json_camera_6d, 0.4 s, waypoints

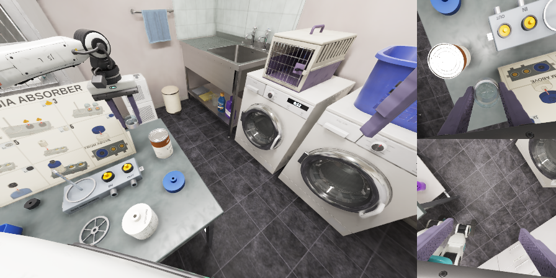R 371 -9 250, 0 70 71, 98 15 -15, 128. L -303 -68 549, 0 70 72, -91 30 -30, 47. Base. Camera 507, 0 -70 -71
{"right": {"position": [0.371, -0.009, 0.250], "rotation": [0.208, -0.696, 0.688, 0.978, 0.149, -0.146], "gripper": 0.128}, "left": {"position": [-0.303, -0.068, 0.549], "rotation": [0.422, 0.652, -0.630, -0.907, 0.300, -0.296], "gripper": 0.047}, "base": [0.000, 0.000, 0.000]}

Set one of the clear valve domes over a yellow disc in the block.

{"right": {"position": [0.370, -0.009, 0.249], "rotation": [0.208, -0.696, 0.687, 0.978, 0.148, -0.146], "gripper": 0.128}, "left": {"position": [-0.309, -0.016, 0.499], "rotation": [0.932, 0.260, -0.254, -0.364, 0.662, -0.655], "gripper": 0.041}, "base": [0.000, 0.000, 0.000]}
